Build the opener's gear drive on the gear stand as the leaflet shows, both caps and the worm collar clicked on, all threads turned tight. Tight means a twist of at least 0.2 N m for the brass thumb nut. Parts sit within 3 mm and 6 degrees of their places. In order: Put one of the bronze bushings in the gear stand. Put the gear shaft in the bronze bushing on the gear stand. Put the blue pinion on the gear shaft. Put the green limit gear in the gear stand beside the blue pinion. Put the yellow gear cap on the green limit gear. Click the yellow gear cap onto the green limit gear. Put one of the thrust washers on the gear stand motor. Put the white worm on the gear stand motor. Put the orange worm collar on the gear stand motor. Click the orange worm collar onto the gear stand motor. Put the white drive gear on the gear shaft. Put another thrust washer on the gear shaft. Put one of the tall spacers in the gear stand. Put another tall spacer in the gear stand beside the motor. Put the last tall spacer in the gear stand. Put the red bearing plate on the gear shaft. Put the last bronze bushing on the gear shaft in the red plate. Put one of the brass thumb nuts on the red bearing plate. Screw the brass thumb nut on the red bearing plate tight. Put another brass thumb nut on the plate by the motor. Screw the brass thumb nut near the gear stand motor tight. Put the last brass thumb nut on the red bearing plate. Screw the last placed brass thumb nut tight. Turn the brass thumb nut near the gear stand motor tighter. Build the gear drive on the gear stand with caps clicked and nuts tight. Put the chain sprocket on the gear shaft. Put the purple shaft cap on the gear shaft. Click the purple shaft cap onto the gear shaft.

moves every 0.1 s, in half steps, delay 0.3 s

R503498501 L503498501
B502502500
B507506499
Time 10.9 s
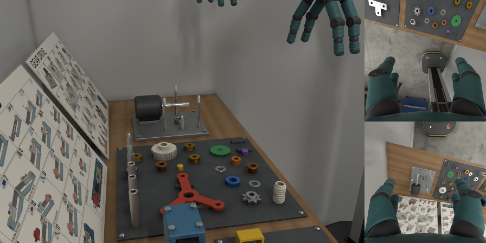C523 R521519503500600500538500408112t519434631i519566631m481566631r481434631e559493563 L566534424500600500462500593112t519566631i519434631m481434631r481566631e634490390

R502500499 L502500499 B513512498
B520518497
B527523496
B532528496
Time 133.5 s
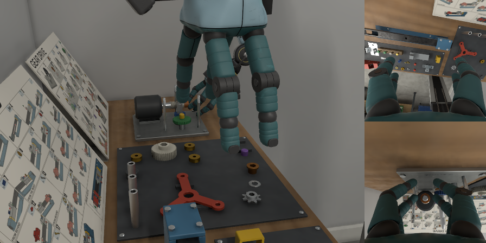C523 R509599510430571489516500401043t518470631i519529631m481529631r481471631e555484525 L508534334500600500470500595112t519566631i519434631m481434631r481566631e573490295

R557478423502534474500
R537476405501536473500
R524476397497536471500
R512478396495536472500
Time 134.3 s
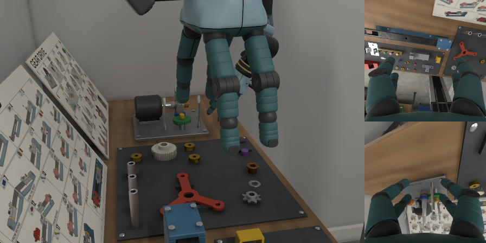C523 R523594487452587511479500402060t518462631i519538631m481538631r481462631e554483525 L508534334500600500470500595112t519566631i519434631m481434631r481566631e573490295

R450490418489536473500
R440494425488536475500e466562465
R432496428485536474500
R424498433483536475500
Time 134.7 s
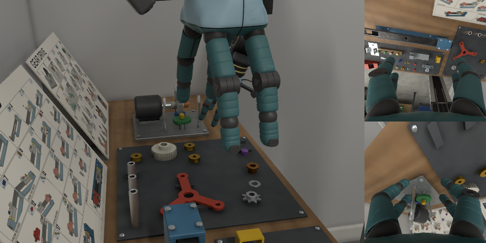C523 R517592473468594514458500409060t518462631i519538631m481538631r481462631e552493522 L508534334500600500470500595112t519566631i519434631m481434631r481566631e573490295

R419500437484536477500
R414502437483536478500
R413502438482534481500
R418502442483530485500
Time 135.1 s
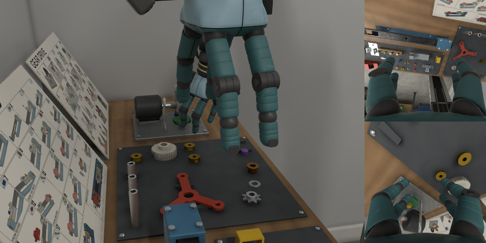C523 R504592462485598511440500420060t518462631i519538631m481538631r481462631e545503515 L508534334500600500470500595112t519566631i519434631m481434631r481566631e573490295

R429504449485526488500
R451510463489520491500
R470514477492512496500
R486512490496506498500
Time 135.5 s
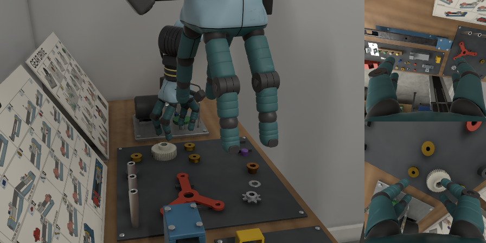C523 R490593452497600503426500432060t518462631i519538631m481538631r481462631e539511505 L508534334500600500470500595112t519566631i519434631m481434631r481566631e573490295

hold
hold
hold
R502498499
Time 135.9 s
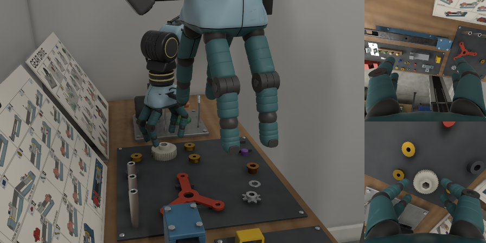C523 R486595449500600500423500437060t518462631i519538631m481538631r481462631e536514500 L508534334500600500470500595112t519566631i519434631m481434631r481566631e573490295

hold
R502504499
R500516500500502500500
R500528500
R501536502
R503534501
R503528501
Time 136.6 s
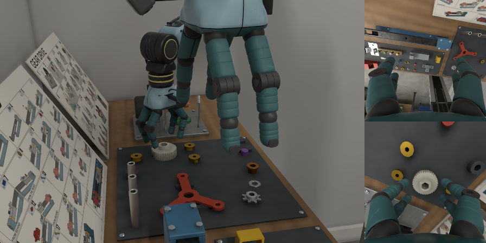C523 R486596449500600500422500437060t518462631i519538631m481538631r481462631e536515499 L508534334500600500470500595112t519566631i519434631m481434631r481566631e573490295

R503518501
hold
hold
hold
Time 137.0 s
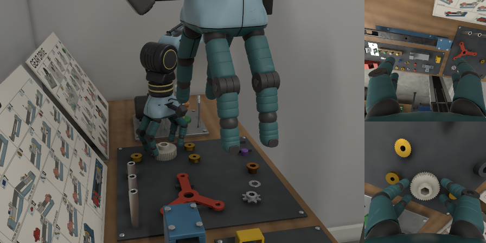C523 R485602449500600500422500437060t518462631i519538631m481538631r481462631e537517497 L508534334500600500470500595112t519566631i519434631m481434631r481566631e573490295

hold
Rt500511500i500490500m500489500r500511500
Rt500504500i500495500m500494500r500505500
Rt500504500m500496500
Rt500502500i500497500m500498500r500502500
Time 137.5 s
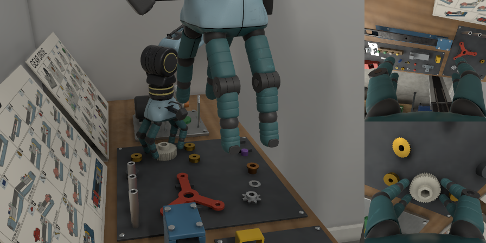C523 R486603449500600500422500437057t518463631i519537631m481537631r481463631e537517497 L508534334500600500470500595112t519566631i519434631m481434631r481566631e573490295

Rt500508499i500490498m500490498r500510498
Rt500513497i500482496m500482496r500518496
Rt500514497i500478495m500479495r500521495
Ri500479495
hold
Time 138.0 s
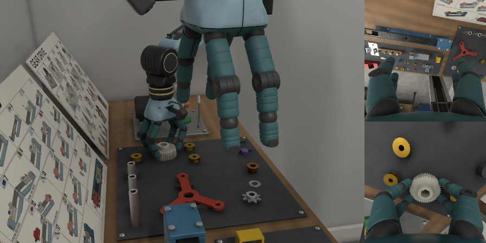C523 R486603449500600500422500437047t519469631i519532631m481532631r481469631e537517497 L508534334500600500470500595112t519566631i519434631m481434631r481566631e573490295

Rm500480495
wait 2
R502478499500504500500
R503456501500506500500
R504428509499514503500
R508412523501520502500
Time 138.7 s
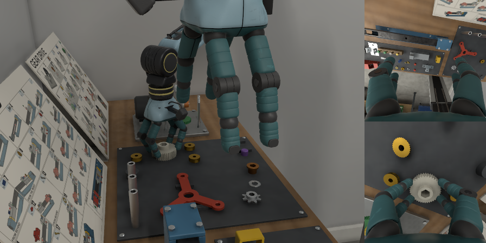C523 R486603449500600500422500437046t519469631i519531631m481531631r481470631e537517497 L508534334500600500470500595112t519566631i519434631m481434631r481566631e573490295

R511404545500528500500
R517406571499534498500
R518412591499538498500
R522422604500540500500
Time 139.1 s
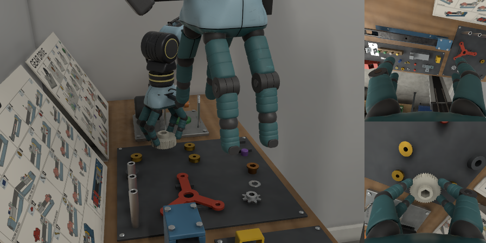C523 R486591451499600500417499444046t519469631i519531631m481531631r481470631e538511504 L508534333500600500470500595112t519566631i519434631m481434631r481566631e573490295

R525432611502540499500
R526442617502538499500
R526456620501530497500
R526468620499522498500
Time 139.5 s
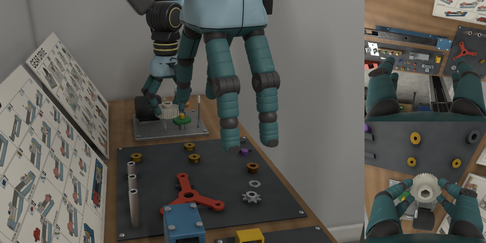C523 R489577466499600500407499464046t519469631i519531631m481531631r481470631e544497517 L508534334500600500470500595112t519566631i519434631m481434631r481566631e573490295

R523480610
R519490593500506500500
R513502566
R510510539502502499500
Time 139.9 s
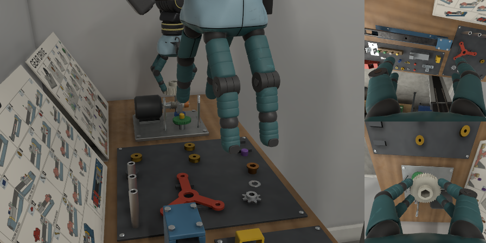C523 R493570486500600500402499480046t519469631i519531631m481531631r481470631e550477524 L508534334500600500470500595112t519566631i519434631m481434631r481566631e573490295

R508510519
R506506508
hold
hold
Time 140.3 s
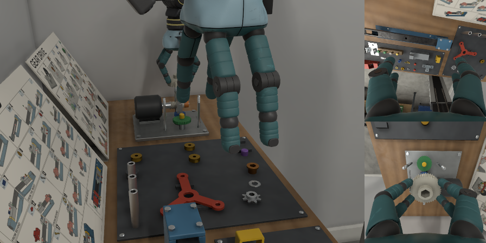C523 R495571496500600499402500481046t519469631i519531631m481531631r481470631e552472525 L508534334500600500470500595112t519566631i519434631m481434631r481566631e573490295

hold
R503504498500492500500
R503514498500486500500
R503538498500486500500
R503560498
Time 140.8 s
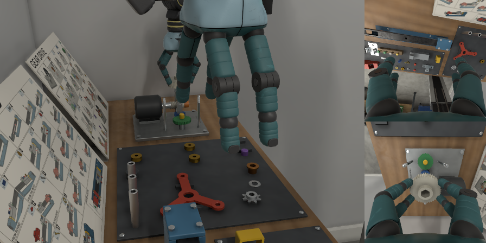C523 R496572497500600500402500481046t519469631i519531631m481531631r481470631e552472525 L508534334500600500470500595112t519566631i519434631m481434631r481566631e573490295

R502568499
R502562499
R504546499
R504532499
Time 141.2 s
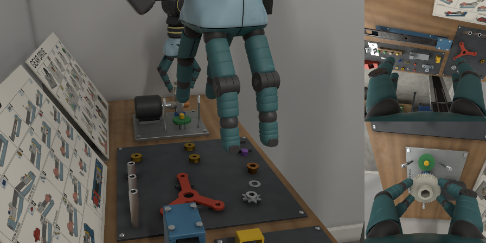C523 R496579497500600500403500475046t519469631i519531631m481531631r481470631e551479524 L508534334500600500470500595112t519566631i519434631m481434631r481566631e573490295

hold
R503506498
hold
hold
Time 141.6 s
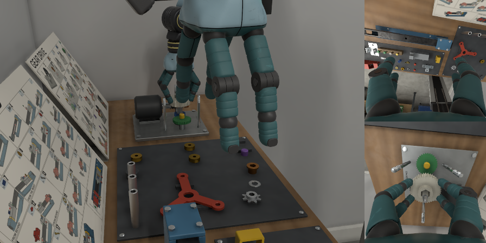C523 R496587497500600500403500475046t519469631i519531631m481531631r481470631e550485523 L508534334500600500470500595112t519566631i519434631m481434631r481566631e573490295

hold
R502510499
R502522499
R502528499i501480495m501480495r501519496
R503524498i501480495m501480495r501519496
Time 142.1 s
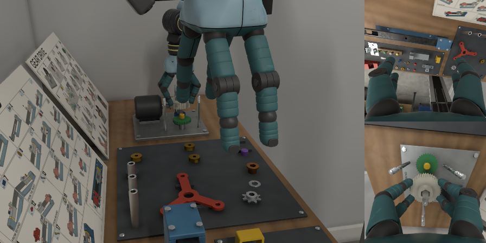C523 R496588497500600500403500475046t519469631i519531631m481531631r481470631e550485523 L508534334500600500470500595112t519566631i519434631m481434631r481566631e573490295

Ri501479495m501480495r501519496
Ri501479495m501480495r501519495
Ri501480495m501480495r501519495
Ri501480495m501480495r501519495
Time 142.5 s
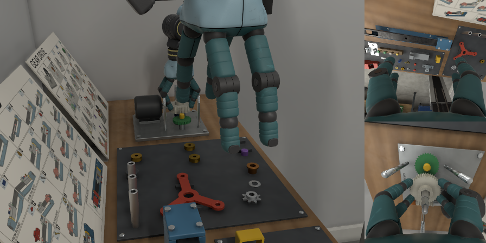C523 R495592497500600500403500475046t519469631i519531631m481531631r481470631e550489522 L508534334500600500470500595112t519566631i519434631m481434631r481566631e573490295

Ri501480495m501480495r501519495
Ri501479495m501480495r501519495
Rt500506499i501489498m501490498r501510498
Rt500501500i500501500m500501500r500500501
Rt500498500i500502500m500502500r500498500
Rt500497500i500503500m500503500r500497500
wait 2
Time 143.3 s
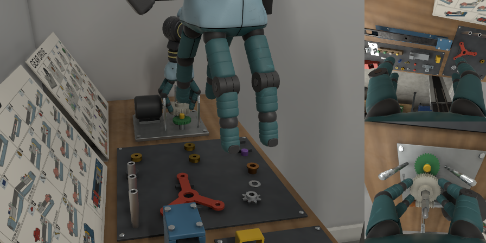C523 R496592497500600500403500475048t519469631i519533631m481533631r481468631e550489522 L508534334500600500470500595112t519566631i519434631m481434631r481566631e573490295

hold
R502500499r500499500
Rt499499500
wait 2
R504476499
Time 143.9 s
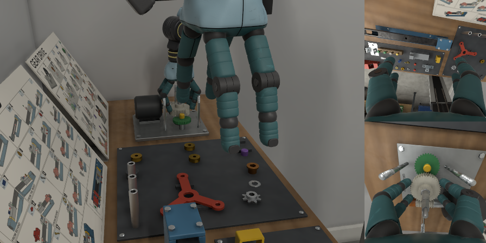C523 R496593497500600500403500475053t519466631i519535631m481535631r481466631e550489522 L508534334500600500470500595112t519566631i519434631m481434631r481566631e573490295

R504452499497498499500
R505424497494496499500
R509408489489494498500
R522408461486494497500
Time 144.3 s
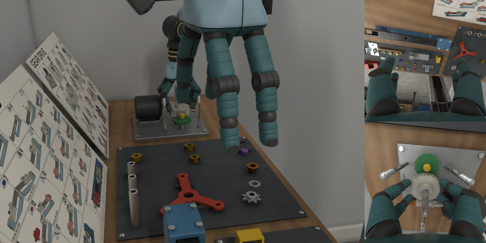C523 R496588497500600499403500474053t518465631i519535631m481535631r481466631e550487523 L508534334500600500470500595112t519566631i519434631m481434631r481566631e573490295

R539422430485492496500
R552450402483492492500
R561474386482490491500
R565494381480490492500
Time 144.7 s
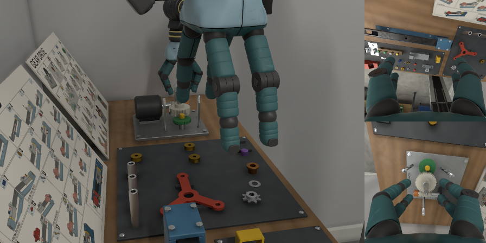C523 R498575492501600493404499471053t518465631i519535631m481535631r481466631e552474525 L508534334500600500470500595112t519566631i519434631m481434631r481566631e573490295

R565506379478490493500
R565514379477490491500
R564520380477490491500
R564524380479490490500
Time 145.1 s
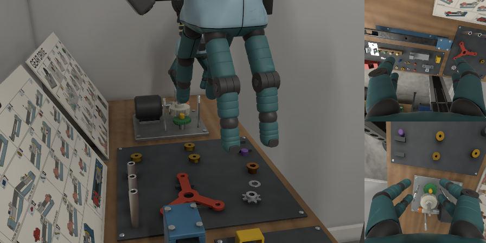C523 R508573472506598483406500466053t518465631i519535631m481535631r481466631e551475524 L508534334500600500470500595112t519566631i519434631m481434631r481566631e573490295

R562530381479490490500e487584480
R563534383479490490500
R561538384480490492500
R562542385480490492500
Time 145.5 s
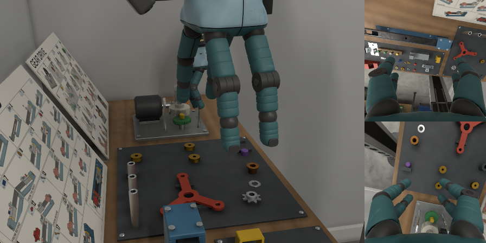C523 R518577452512595472408500461053t518465631i519535631m481535631r481466631e550487523 L508534334500600500470500595112t519566631i519434631m481434631r481566631e573490295

R561546386480490492500
R558548389483492492500
R555548393484492491500
R550544406487494495500
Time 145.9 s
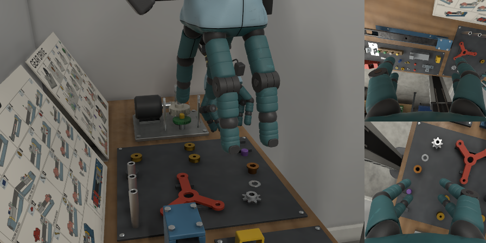C523 R528584432519591462411500455053t518465631i519535631m481535631r481466631e548503516 L508534334500600500470500595112t519566631i519434631m481434631r481566631e573490295

R543538420489494495500
R532534444491496497500
R520528465
R512518485
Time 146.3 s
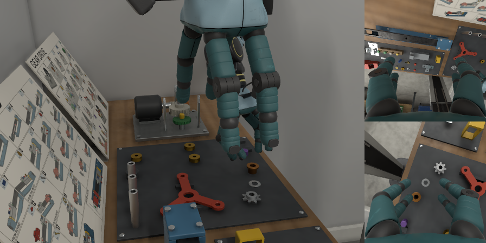C523 R536592416525586456413500451053t518465631i519535631m481535631r481466631e548517507 L508534333500600500470500595112t519566631i519434631m481434631r481566631e573490295

hold
R503504501
hold
hold
